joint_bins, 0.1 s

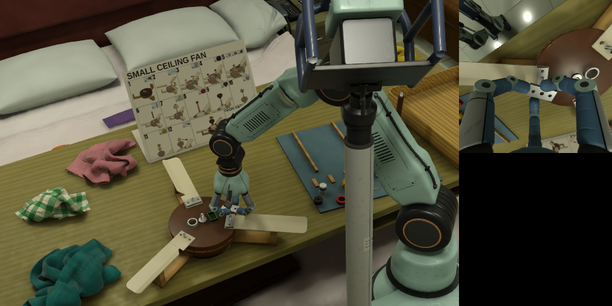R joints -41 24 107 -9 44 17, 341 306 116, 0 -1 -100, 86 50 -1, 22, tips 0 -18 131, 17 7 132, -19 9 132. Torso joints 266. Base. Camera -707 728 1290, 70 -28 -65, -42 -91 -6

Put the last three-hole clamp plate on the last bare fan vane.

121 136 115 129 132 135 13 128 128 128 128 128 128 128 128 128 128 128 128 128
